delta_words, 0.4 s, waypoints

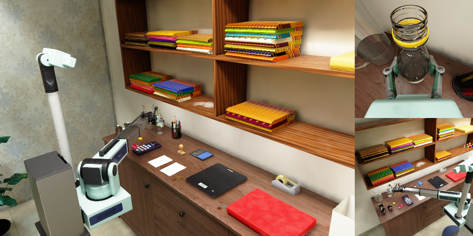R -203 919 2370, 32 50 81, 93 0 -37, 62. Base. Camera 1028, -2 35 93, 100 6 0

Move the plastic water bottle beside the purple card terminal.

R left 1 up 32 near 19 cw 1 close 3 B500500500
